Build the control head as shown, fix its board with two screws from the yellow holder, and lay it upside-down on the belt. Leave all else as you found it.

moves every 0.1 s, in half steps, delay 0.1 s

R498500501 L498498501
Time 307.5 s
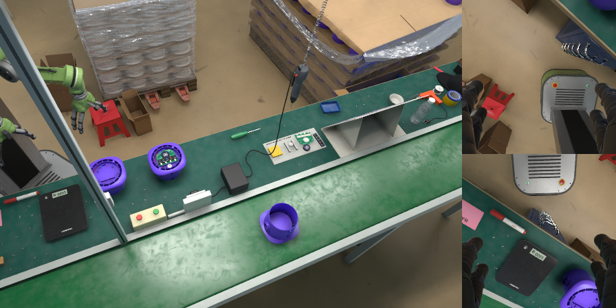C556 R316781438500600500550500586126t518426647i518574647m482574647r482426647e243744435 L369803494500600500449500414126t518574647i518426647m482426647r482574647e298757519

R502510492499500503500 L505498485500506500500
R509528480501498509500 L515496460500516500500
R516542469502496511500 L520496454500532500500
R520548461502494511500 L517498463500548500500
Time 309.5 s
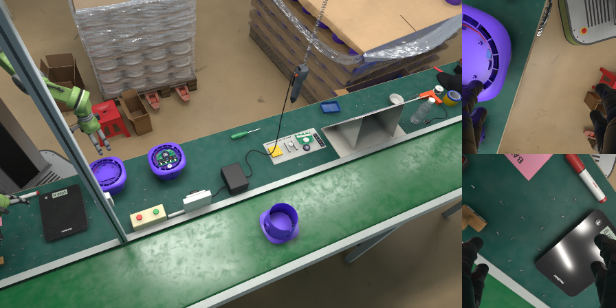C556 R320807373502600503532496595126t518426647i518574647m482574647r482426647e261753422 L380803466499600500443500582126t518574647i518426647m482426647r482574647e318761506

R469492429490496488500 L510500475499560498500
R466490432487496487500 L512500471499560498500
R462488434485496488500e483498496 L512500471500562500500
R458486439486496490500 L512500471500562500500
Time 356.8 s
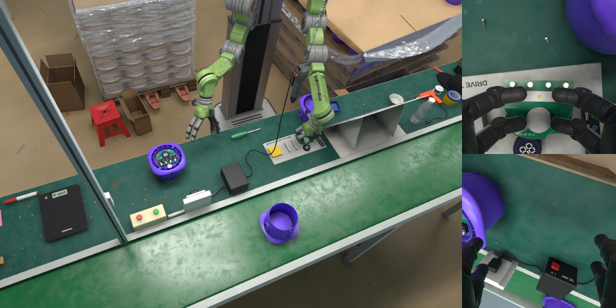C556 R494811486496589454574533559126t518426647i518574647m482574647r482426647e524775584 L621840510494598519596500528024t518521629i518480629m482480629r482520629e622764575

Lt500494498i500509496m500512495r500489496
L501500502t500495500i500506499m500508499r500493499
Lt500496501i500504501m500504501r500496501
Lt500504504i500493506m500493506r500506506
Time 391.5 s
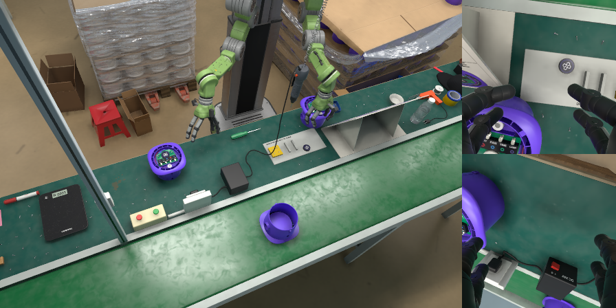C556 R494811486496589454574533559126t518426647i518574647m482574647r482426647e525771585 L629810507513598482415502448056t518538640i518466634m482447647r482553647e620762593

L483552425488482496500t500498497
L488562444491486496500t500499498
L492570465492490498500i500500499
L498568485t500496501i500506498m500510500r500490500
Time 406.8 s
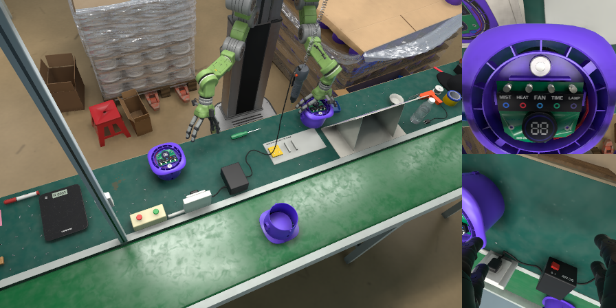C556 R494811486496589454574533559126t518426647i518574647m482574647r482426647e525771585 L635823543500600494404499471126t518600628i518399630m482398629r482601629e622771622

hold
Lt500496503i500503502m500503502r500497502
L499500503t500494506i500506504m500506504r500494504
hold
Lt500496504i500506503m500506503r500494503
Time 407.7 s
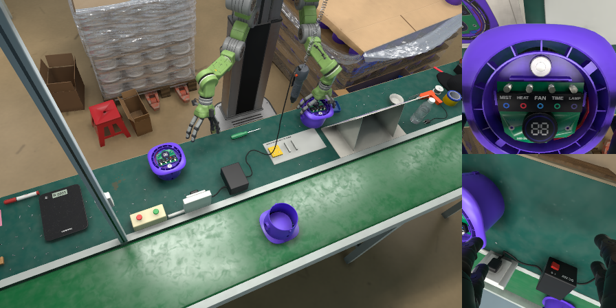C556 R494811486496589454574533559126t518426647i518574647m482574647r482426647e525771585 L635823543500600494404499471126t518589638i518409636m482409635r482591636e622771622

Lt500494504i500507505m500506504r500494504
Lt500501500i500505504
Li500499500m500505504r500495504
Lt500492504i500510505m500509505r500491505
Lt500475509i500532511m500531510r500469511
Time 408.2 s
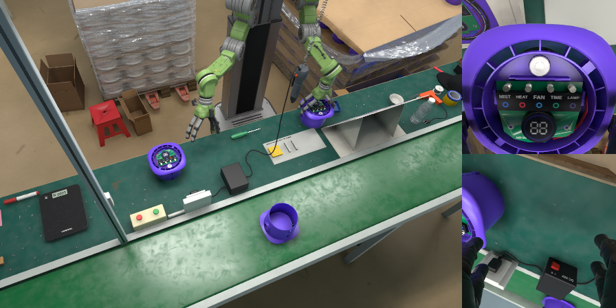C556 R494811486496589454574533559126t518426647i518574647m482574647r482426647e525771585 L635823543500600494404499471126t518586639i518413638m482413639r482587639e622771622

Lt500461511i500555512m500553511r500446511
Lt500458510i500561509m500560509r500439509
Li500561509
Lr500443508
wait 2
L502496503
L500492504
L500492507504500500500
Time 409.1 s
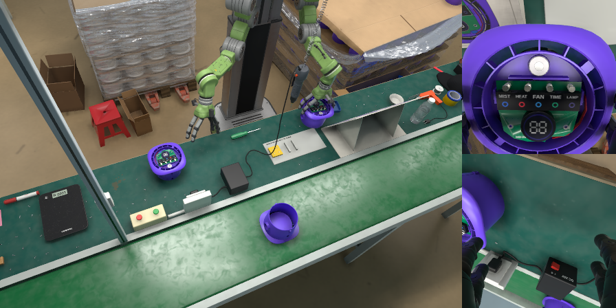C556 R494811486496589454574533559126t518426647i518574647m482574647r482426647e525771585 L635822544500600494404499471126t518583640i518415639m482416639r482583640e622771622

L496492512506500498500
L496496517506500498500
L496500517506500498500
hold
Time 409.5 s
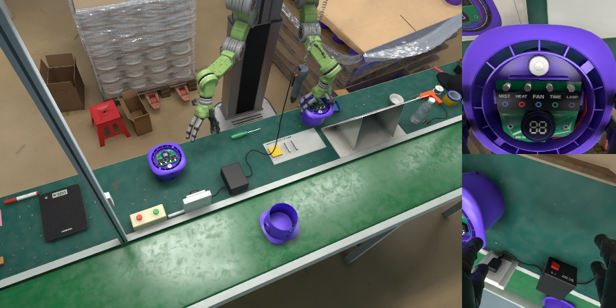C556 R494811486496589454574533559126t518426647i518574647m482574647r482426647e525771585 L635822547502600499404501471126t518583640i518415639m482416639r482583640e621769623

L500502504
L501502502
hold
hold
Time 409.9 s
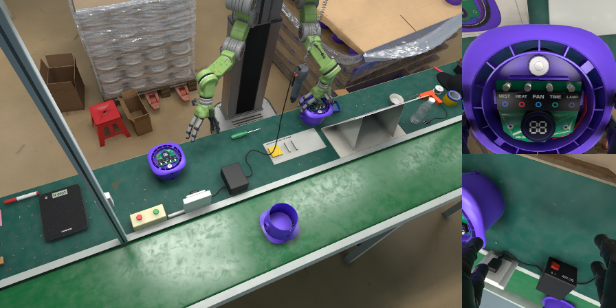C556 R494811486496589454574533559126t518426647i518574647m482574647r482426647e525771585 L635822547502600500404501471126t518583640i518415639m482416639r482583640e621770623

L499498503
hold
L499500503
L501502502
L501504502
L501504502t500459509r500445509
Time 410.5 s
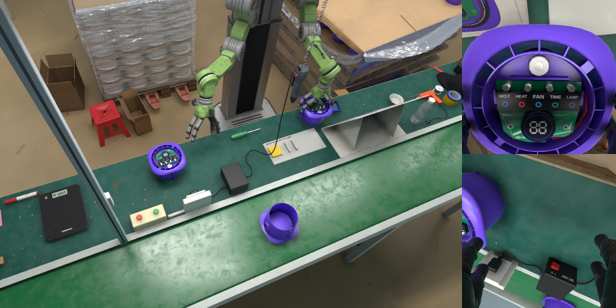C556 R494811486496589454574533559126t518426647i518574647m482574647r482426647e525771585 L635823547502600500404501471126t518583640i518415639m482416639r482583640e621770623

L498506501
L501498502
hold
L500498500
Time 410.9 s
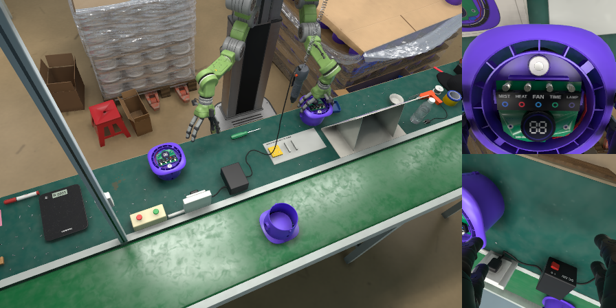C556 R494811486496589454574533559126t518426647i518574647m482574647r482426647e525771585 L635823547501600500404501471126t518583640i518415639m482416639r482583640e621770623

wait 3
L499500503t500467509i500549511m500547510r500456510
Lt500488505i500518508m500517507r500484507
Lt500501500i500499500m500499500r500501500
Lt500501499i500499499r500501499
Lt500501499i500499499m500499499r500501499
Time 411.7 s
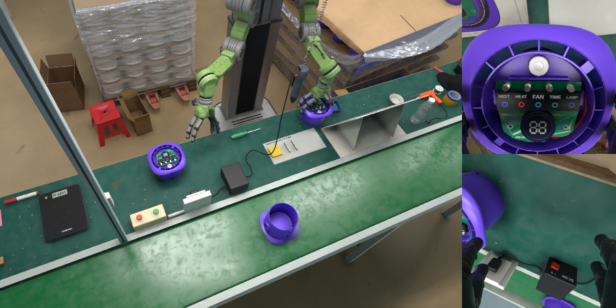C556 R494811486496589454574533559126t518426647i518574647m482574647r482426647e525771585 L635823547501600500404501471126t518585639i518412638m482413638r482585639e621770623

Lt500501499i500500499m500499499r500501499
Lt500505496i500496497m500496497r500505497
Lt500514489i500487492m500487492r500515491
Lt500515488i500485491m500485491r500515491
Lt500511492i500490494m500490494
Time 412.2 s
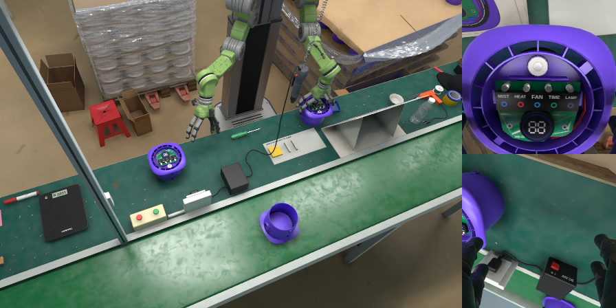C556 R494811486496589454574533559126t518426647i518574647m482574647r482426647e525771585 L634823547502600500404501471126t518597630i518400630m482401631r482598631e621770623

Lt500504497i500498498
hold
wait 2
L501476502
L501454502497500499500
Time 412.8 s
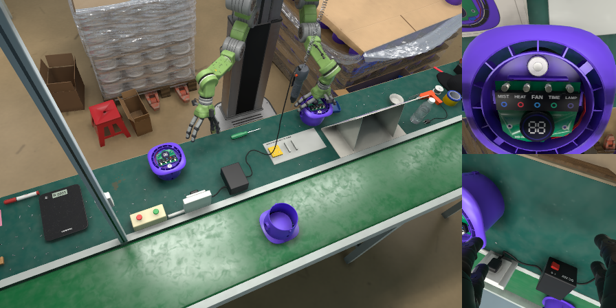C556 R494811486496589454574533559126t518426647i518574647m482574647r482426647e525771585 L635823547502600500404501471126t518601627i518400630m482398629r482602629e621769623

L499450503489498498500
L499456503482498497500
L500466504482500497500
L501476502486500497500
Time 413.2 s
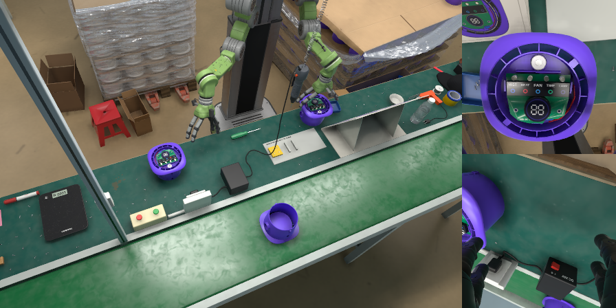C556 R494811486496589454574533559126t518426647i518574647m482574647r482426647e525771585 L635812547503599490405500470126t518601627i518400630m482398629r482602629e621767628

L501488502
L501496502497500499500
hold
hold
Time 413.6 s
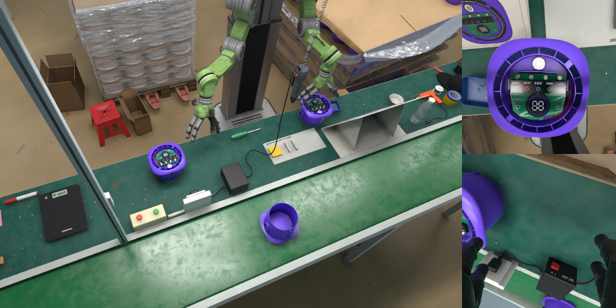C556 R494811486496589454574533559126t518426647i518574647m482574647r482426647e525771585 L635810547504599485405500470126t518601627i518400630m482398629r482602629e620768630

Lt500496506i500501502m500505505r500495505
Lm500517513r500486511
Lt500496505m500519513r500481513
Lm500515510r500481512
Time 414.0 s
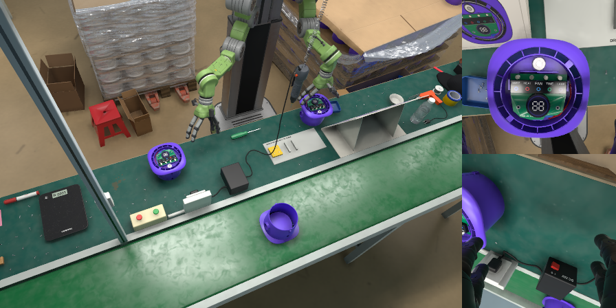C556 R494811486496589454574533559126t518426647i518574647m482574647r482426647e525771585 L635810547504599485405500470126t518598632i518400631m482406636r482594635e620768630

Lm500520510r500480510
Lm500521509r500479509
Lm500521508r500479507
Lm500517505r500480505
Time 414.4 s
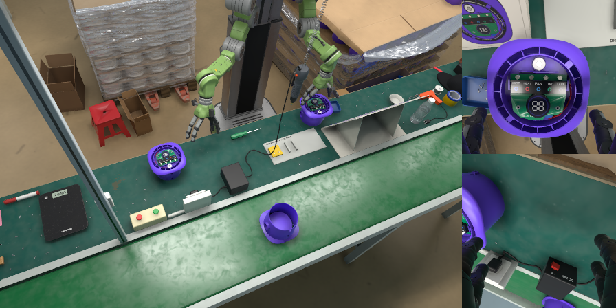C556 R494811486496589454574533559126t518426647i518574647m482574647r482426647e525771585 L635810547504599485405500470126t518597633i518401632m482432650r482567649e620768630

Lm500513503r500484503
Lm500510501r500487501
Lm500508500r500490500
Lm500507500r500492500
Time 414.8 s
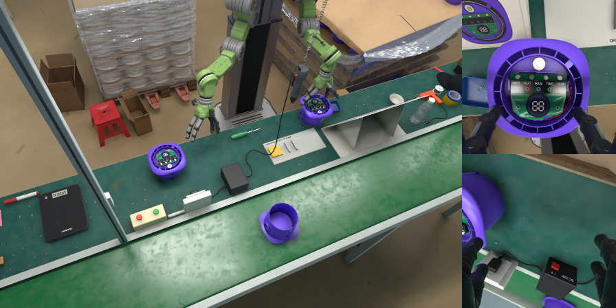C556 R494811486496589454574533559126t518426647i518574647m482574647r482426647e525771585 L635810547504599485405500470126t518596633i518401632m482447652r482549652e620768630

Lm500507500r500492499
L499502503m500507499r500493499
L501504502m500507499r500494498
L501506502m500506499r500494498
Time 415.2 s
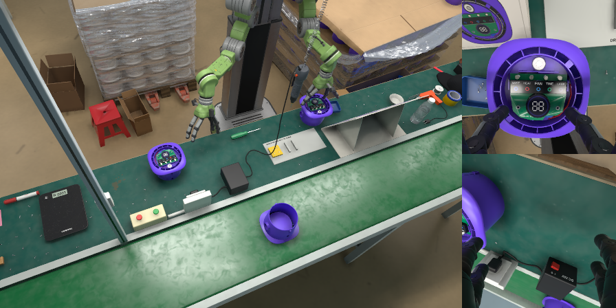C556 R494811486496589454574533559126t518426647i518574647m482574647r482426647e525771585 L635811547504599485405500470126t518596633i518401632m482455651r482541650e620768630

L499508503499500498500m500506498r500494498
L499508503m500506498r500494498
L499510503m500506498r500494498
L501510502m500506498r500496498
